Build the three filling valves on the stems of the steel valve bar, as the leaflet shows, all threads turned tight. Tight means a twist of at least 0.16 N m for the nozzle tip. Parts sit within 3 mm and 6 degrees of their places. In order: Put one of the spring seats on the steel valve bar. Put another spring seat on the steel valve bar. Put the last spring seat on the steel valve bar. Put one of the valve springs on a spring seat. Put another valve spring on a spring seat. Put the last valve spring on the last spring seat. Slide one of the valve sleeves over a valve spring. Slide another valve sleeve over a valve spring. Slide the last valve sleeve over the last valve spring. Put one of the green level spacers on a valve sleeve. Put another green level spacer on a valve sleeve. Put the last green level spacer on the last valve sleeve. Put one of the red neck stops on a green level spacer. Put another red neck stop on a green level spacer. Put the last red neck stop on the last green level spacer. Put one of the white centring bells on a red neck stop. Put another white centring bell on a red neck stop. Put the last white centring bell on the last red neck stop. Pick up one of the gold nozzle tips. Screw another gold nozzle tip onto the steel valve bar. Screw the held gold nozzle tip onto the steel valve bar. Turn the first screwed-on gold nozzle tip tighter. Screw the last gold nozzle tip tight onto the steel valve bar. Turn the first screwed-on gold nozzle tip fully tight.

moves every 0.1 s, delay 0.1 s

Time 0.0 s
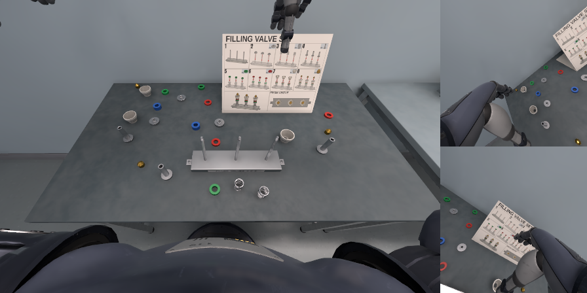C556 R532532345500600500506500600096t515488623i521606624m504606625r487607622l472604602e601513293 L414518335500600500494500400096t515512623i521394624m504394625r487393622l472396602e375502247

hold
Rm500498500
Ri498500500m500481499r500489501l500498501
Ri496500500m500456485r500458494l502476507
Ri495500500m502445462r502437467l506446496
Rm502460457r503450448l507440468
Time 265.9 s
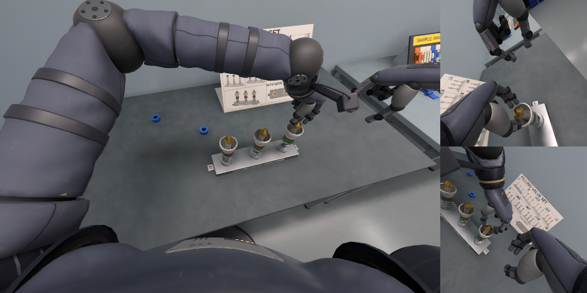C556 R587564319501600500453500588028t515525625i523568626m506568626r490540566l479539559e638545235 L558582328500600500417500444027t515474625i524432625m506432625r490460566l479461559e457525318

L500505500500482500500t500495500i500503500m500504500e510513501
L500502499500489500500t500494500i500504500m500505500e507506500
L500501498i500504500m500505500
L500500498t500499499i500504500m500505500
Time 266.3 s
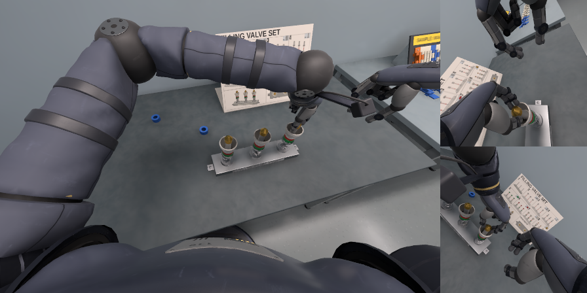C556 R587564319500600500453500588028t515525625i523568626m506568626r490540566l479539559e638545235 L558584328501600500431500427019t515470625i524435625m506436625r490460566l479461559e460531319

Li500504501m500500499
L500501499500500501500i500504500m500500499
Lt501488497i499504498m500506497r500500499l500500499
Lt503477493i498509496m499512496r500500497l500500498
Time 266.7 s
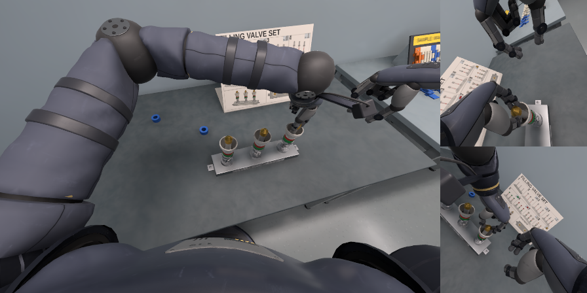C556 R587564319501600500453500588028t515525625i523568626m506568626r490540566l479539559e638545235 L558584327500600500431500427017t515469624i524438626m506436625r490460566l479461559e460530319

L500500499500501500500t504469488i497513495m499516494l501500497
L500500499500508499500t503478492i498510496m499512495r500500497
L500500500500514499500t502480492m500512495r500500497l501499497
L500500499500517500500t502477491i498511496m500513495r500500497
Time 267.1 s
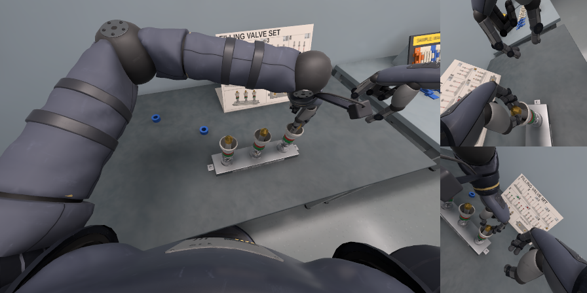C556 R587564319501600500453500588028t515525625i523568626m506568626r490540566l479539559e638545235 L558584327500600500426500433013t516466624i524438625m505438625r490460563l479461556e460531319

L500500499500518500500t501478491m500512495r500500497l500500498
L500501499500518500500t500475490i498513496m500513494r500500497l500500498
L500501499500518500500t499472488i498514495m500514494l500500498
L500501498499518500500t497471487i498515494m500515493r500499498l500499498
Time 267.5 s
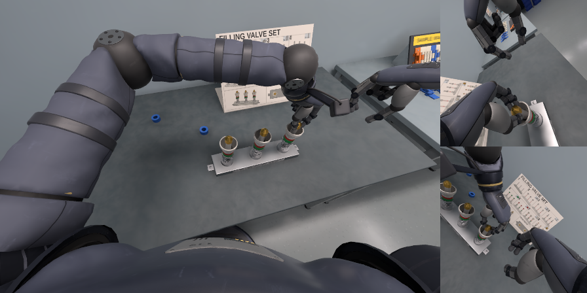C556 R587564319501600500453500588028t515525625i523568626m506568626r490540566l479539559e638545235 L558584327500600500411500454012t519466624i524438625m506439625r490460559l479461553e456535320

L500501498499517500500r500499498e496509502
L500501498500518500500t495472487l500499499
L499501498500518500500
L499501497500518500500t491472487i497516494m500513494r499499499l500499499
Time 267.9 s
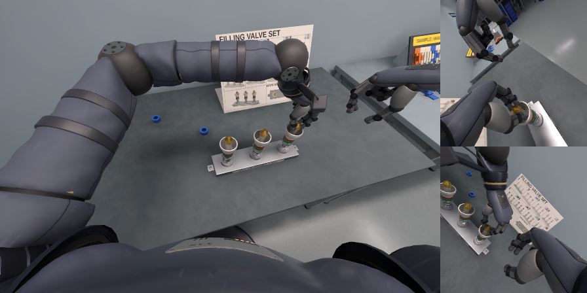C556 R587565319501600500453500588028t515526624i523568626m506568626r490540566l479539559e638545235 L558585328500600500402500479011t523465624i524437625m506440624r490459557l479459552e454539321

L499502497499519500500
L499502497499519500500t487473487m500512494r500498499e504510500
L499502496499519501500e506504499
L499502496500519501500t484473487i498518493e508502499
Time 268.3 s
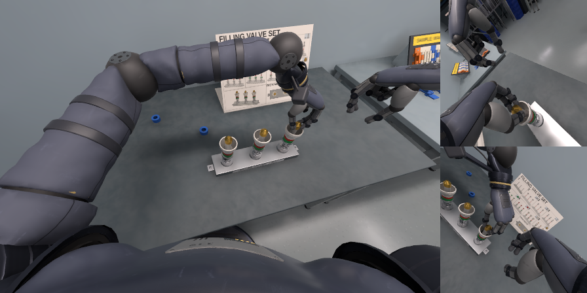C556 R587564319501600500453500588028t515525625i523568626m506568626r490540566l479539559e638545235 L558584328501600500400501508010t525464623i523436625m504442624r490457556l478459551e455543321

L499502497499519501500t483474488i498518494e507503498
L499502496499518501500e509501498
L499502496499517501500e510499498
L500502495499512501500t487473487
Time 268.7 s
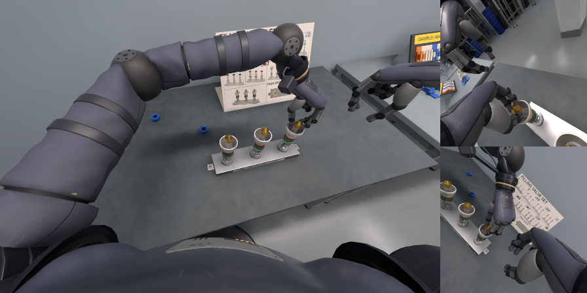C556 R587563319501600500453500588028t515525625i523568626m506568626r490540566l479539559e638545235 L558584328501600500404501529011t520465623i524435626m504443624r490457556l478459551e458543321

L499502495
Li498519493m501508496
Lt500477490i497521492m501509496
L495500495t516487495i497516494m500509496
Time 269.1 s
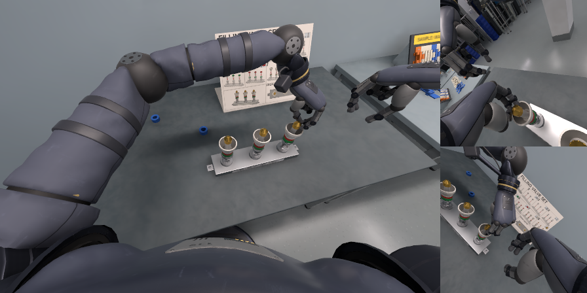C556 R587564319500600500453500588028t515525625i523568626m506568626r490540566l479539559e637544235 L558585328501600499407502536000t501449616i524440624m505446622r490457556l478459551e459543320

R496498499 L494496498
L494493500t515488496m499512495
R496499500 L495489499i499513495m499513493
L495485499t514487495i498515495m500515493
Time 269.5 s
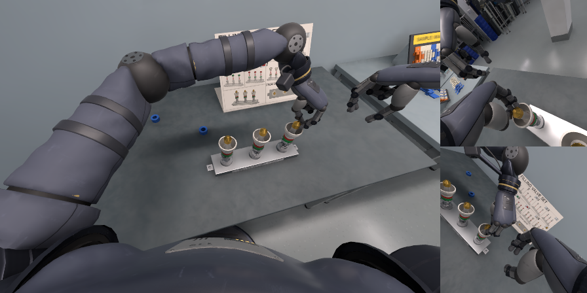C556 R587564319500600500453500588028t515525625i523568626m506568626r490540566l479539559e638544235 L559583327501600499407501537000t505447617i523443624m505443625r490457556l478459551e460543320

L495485501i498514495m500515492e498487499
L496488502501499501500t511489495i499508497m499515492e499487499
R501501501 L499492502500496501500t509498499i501496501m497510494r499501502l500501501e497489499
L501495500500492500500t506515505i502484505m499498498r500502506l501501503
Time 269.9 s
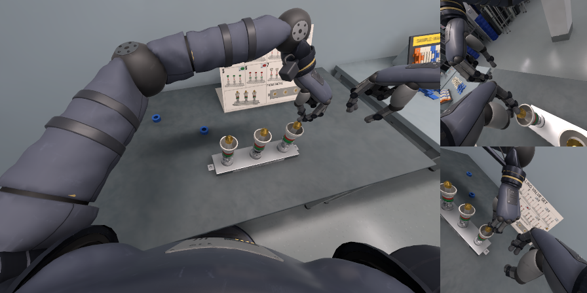C556 R587564319501600500453500588028t515526624i523568626m506568626r490540566l479539559e639544235 L558578328500600500407500536000t507447617i521455620m506442626r490457556l478459551e461539320

L500496499500489500500t506527507i502478505m500490499l501502507
L499498499500487500500t503526506i502485503m500489500l500501505
R499499499 L499500501500485500500t503516503i501490501r500500502
L500500501500483500500r500500502l500500502
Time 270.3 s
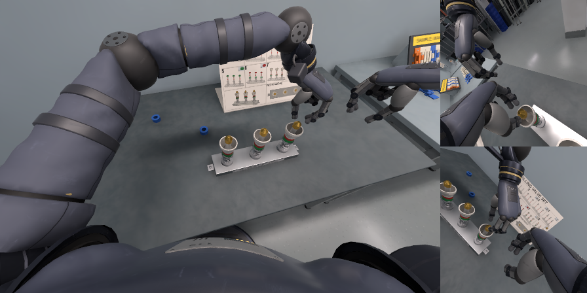C556 R587564319501600500453500588028t515525625i523568626m506568626r490540566l479539559e638545235 L558577328500600500402500519024t513472624i524434625m506432625r490459562l478461557e458535320

L500500500500482500500
L500500499500481500500r500500502e494478496
L499500499500480500500r500500502l500500501
L499499499500480500500
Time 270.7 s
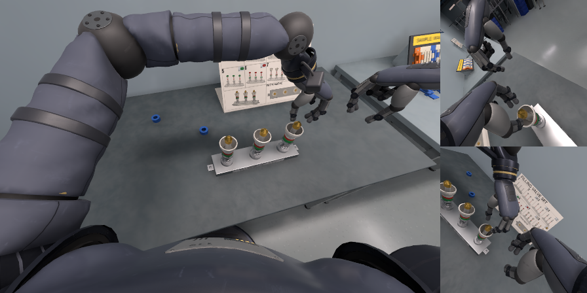C556 R587564319501600500453500588028t515525625i523568626m506568626r490540566l479539559e638545235 L558577328500600499400500491030t515475624i524431625m506431625r490459564l478461558e455529319

L500500500500481500500r500500502
L500500500500481500500e502492497
L500500500500481500500e503502500
L500500500500481500500e504508502
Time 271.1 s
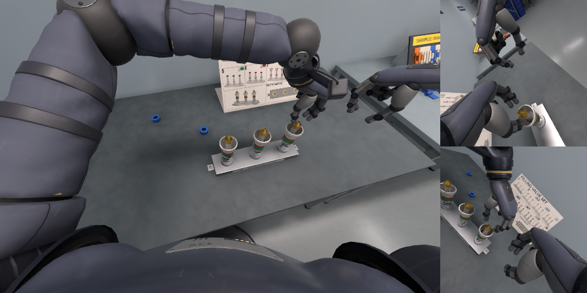C556 R587564319501600500453500588028t515525624i523568626m506568626r490540566l479539559e638545235 L558577328500600500407500463030t515475625i524431625m506431625r490459566l478461559e455521317

L500500500500481500500e506510502
L500500499500480500500e508511502
L500499499500480500500
L500500500500482500500
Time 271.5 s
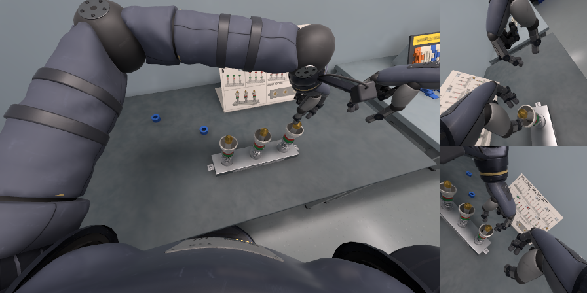C556 R587564319501600500453500588028t515525625i523568626m506568626r490540566l479539559e638545235 L558577328501600499422500437030t515475625i524431625m506431625r490459566l478461559e457525318

L500500500500489501500
hold
hold
hold
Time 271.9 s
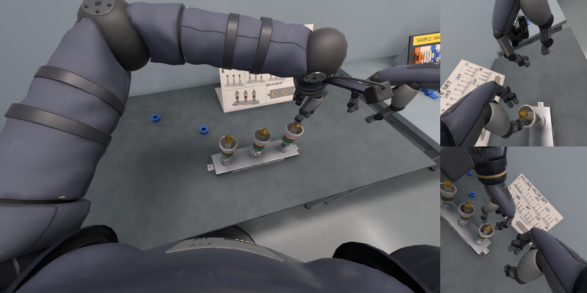C556 R587564319501600500453500588028t515525625i523568626m506568626r490540566l479539559e638545235 L558577328500600499431500427030t515475625i524431625m506431625r490459566l478461559e460523317

hold
L500503499t500499500
L501507498i500501500m500501500
L501510498e502508502
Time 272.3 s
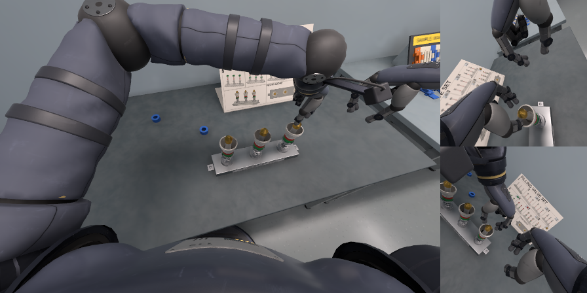C556 R587564319501600500453500588028t515526625i523568626m506568626r490540566l479539559e638545235 L558578328500600499431499428029t515475624i524431625m506431625r490459566l478461559e460524317

L501511499i500499500m501500500e500514504
L500511499i500501500m500501500e501515504
L500509500i499500500m501500500e501513503
L500506500t500494499i499502500m500502499r500500499l501500500
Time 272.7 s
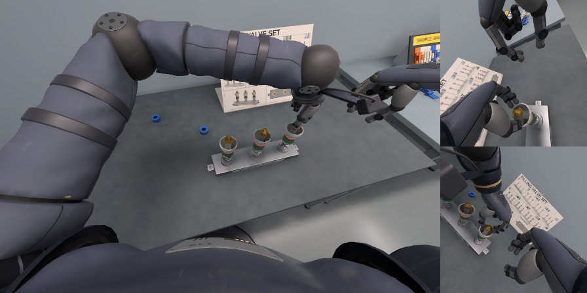C556 R587564319501600500453500588028t515526625i523568626m506568626r490540566l479539559e638545235 L559583327500600499431499428028t515475624i524431625m506432625r490459566l478461559e461529318

L500504499t500496500i500503500m500503500l501500501
Lt500495500i500504500m500505500
L499501499t500497500i500504500
Lt500496500i500504500m500502500
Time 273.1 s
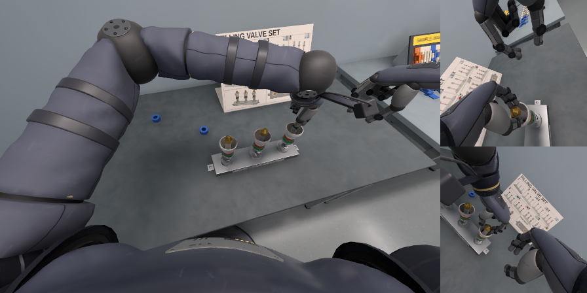C556 R587564319501600500453500588028t515525624i523568626m506568626r490540566l479539559e638545235 L559584327500600499431500428019t515469624i523435625m507435625r490459566l479461560e461531319

Lt500496500i500504500m499500500
Lt500501500i500504500
Li500505500
L500501500t500492498i500503499m500505498l500500499
L500501500500501500500t502480493i498508496m500510496r500500497l500500497
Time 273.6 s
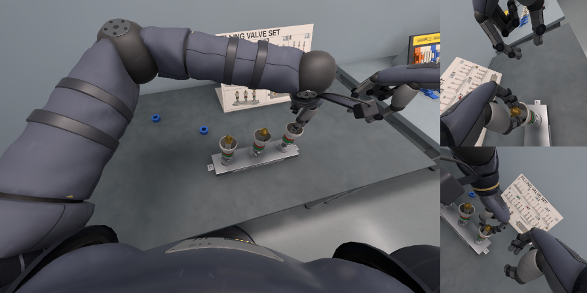C556 R587564319501600500453500588028t515525625i523568626m506568626r490540566l479539559e638545235 L559584327500600499431500428017t515469624i524439626m506434626r490459566l479461560e461531319

L499501499500507500500t502474490i498510495m500512495
L499500500500514500500t502478492i498509497m500511496r500500497l501500497
L499500500500517499500i499510497r500500497l501500498
L499500500500517499500t501478492l501500498
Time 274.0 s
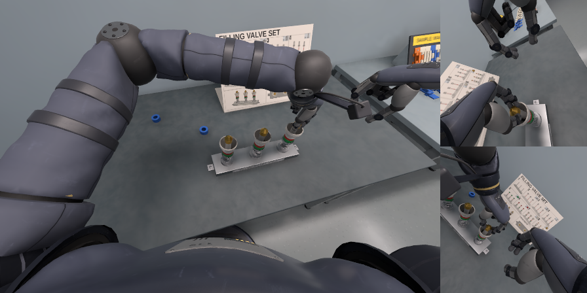C556 R587564319501600500453500588028t515525625i523568626m506568626r490540566l479539559e638545235 L559584327500600500424499435013t516466624i523440625m506436625r490459563l479461557e459532319

L499501500500517500500i498511496r499500497l500500498
L499501499500518500500t499475490i497513495m499512495l500500498
L499501499500518500500t498473488i497515494m499513494r500499497l500500498
L499501499500518500500t497472487i497517493m500513494l500499498
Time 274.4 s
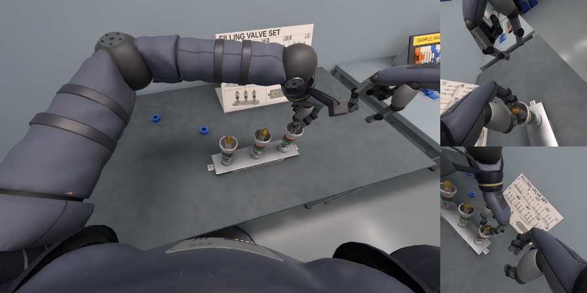C556 R587564319501600500453500588028t515525625i523568626m506568626r490540566l479539559e638545235 L558584327500600500410500457011t520465624i524439625m506437625r490460559l479461554e455536321

L499501500500518500500r500499498e497507501
L499501500500517500500t495474488i498515494l500499499
L499501500500517500500
L499501500500518500500t492475488r500499499l500499499
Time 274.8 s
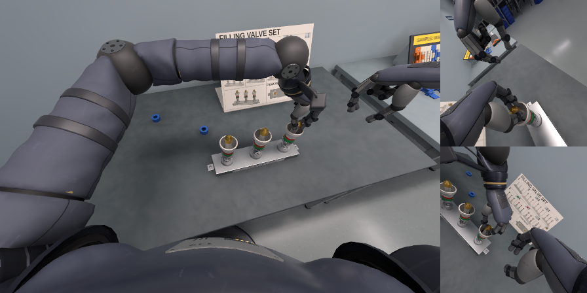C556 R587564319501600500453500588028t515526625i523568626m506568626r490540566l479539559e638544235 L558584327500600500401500485008t522462623i524440625m505438624r490459557l479459552e454541321

L499501499500518500500
L499501499499518500500t489476488m501513494e506507500
L499501499499519500500e506499499
L499501498500519500500t486477489m501512495r499499499
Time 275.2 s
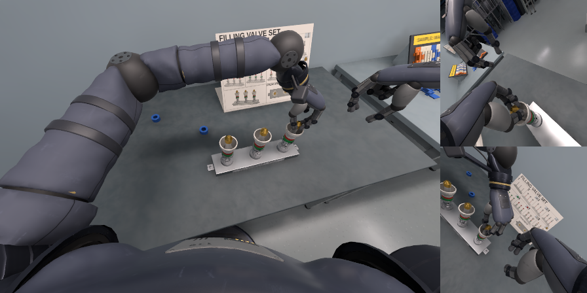C556 R587564319500600500453500588028t515525625i523568626m506568626r490540566l479539559e638545235 L558585327500600499401501511006t525461622i525440625m505439624r490458556l478458551e456544321

L498501498501519500500e510502499
L498501502501517500500t496475488i497511496m500514494e508497498
L499501504500510500500
hold
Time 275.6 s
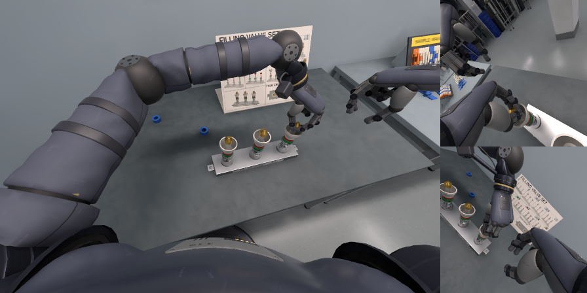C556 R587564319501600501453500588028t515526625i523568626m506568626r490540566l479539559e639545235 L558586327501600500406501534001t522458622i523448622m506437625r490457556l478458551e459544322

hold
Li499509496m498515493
L499500505
L500497506
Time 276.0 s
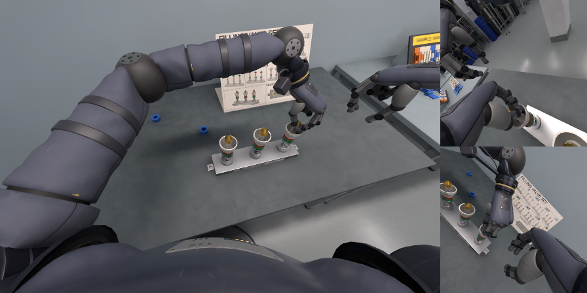C556 R587564319501600501453500588028t515525625i523568626m506568626r490540566l479539559e638545236 L558585326501600499407501537000t524454620i523446623m507437625r490457556l478458551e459544321

L501492507t495480490
L501488507t495480490m500516493
L501484506501499500500
L500481506t494479489i497512495
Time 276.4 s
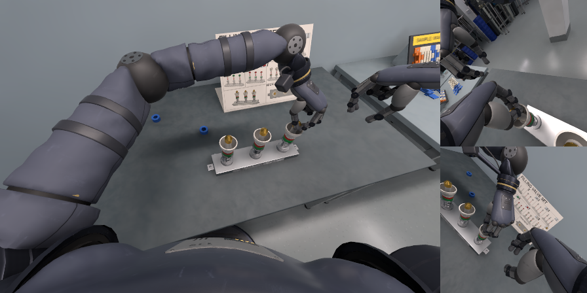C556 R587564319500600500453500588028t515525625i523568626m506568626r490540566l479539559e638545235 L558583327500600499407500538000t526454621i524445624m506439625r490457556l478458551e461542321

L499484505501498500500t495482491i497513495e501485499
L498491502500495500500t496492496i498509497m499501500r500501502l500500501e498486500
R499500500 L499494500500492500500t494511502i500498499m500487505r500502507l500501503
L500497499500489500500t493523505i501491500m501480507r500502506l501503506
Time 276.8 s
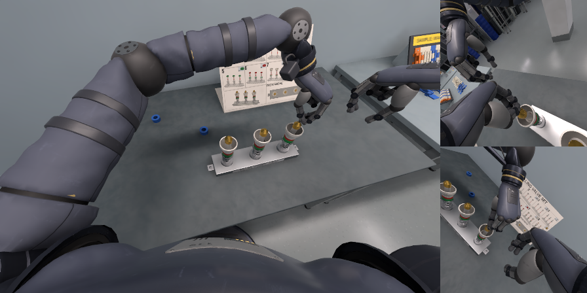C556 R587564319501600500453500588028t515525625i523568626m506568626r490540566l479539559e638545235 L558578328500600500406500533000t521450620i523442625m506451619r490458557l478458552e460538320

L500498500500487500500t495523505i501490501m501483505l501502506
L499500500500485500500t498515503r500500502
L499500500500483500500r500500502l500500503
L500499500500481500500r500500502e493481497
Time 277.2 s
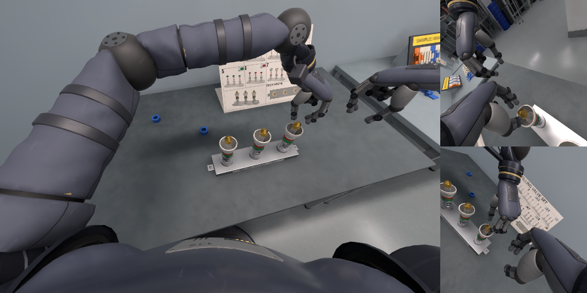C556 R587564319500600500453500588028t515525625i523568626m506568626r490540566l479539559e638545235 L558577328500600499401500516025t515473625i524433626m507432625r490459562l479461558e457535320

L500500500500481500500r500500502
L500500499500481500500r500500502
L500500500500481500500
L500500500500481500500
